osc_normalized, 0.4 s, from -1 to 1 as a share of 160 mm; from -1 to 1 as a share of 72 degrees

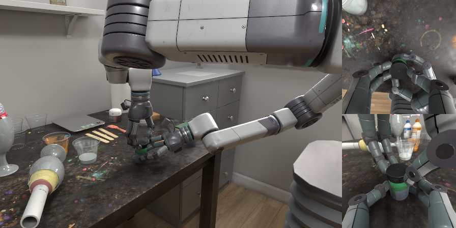R 645 135 28, 59 71 -38, 77 -63 0, 33, tips 0 -25 145, 12 25 146, -12 25 146. L 647 137 70, 0 0 -100, 5 -100 0, 29, tips 0 24 145, 12 -22 146, -12 -22 146. Camera 87 656 404, 61 -73 -29, -76 -64 2

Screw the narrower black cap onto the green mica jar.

[0.006, -0.005, 0.000, -0.001, -0.001, 0.058, 0.70, 0.000, 0.000, 0.000, 0.000, 0.000, 0.000, 0.000, 0.000, 0.000, -0.001, -0.003, -0.003, -0.001, 0.000, -0.659, 0.78, 0.000, 0.000, 0.000, 0.000, 0.000, 0.000, 0.000, 0.000, 0.000]
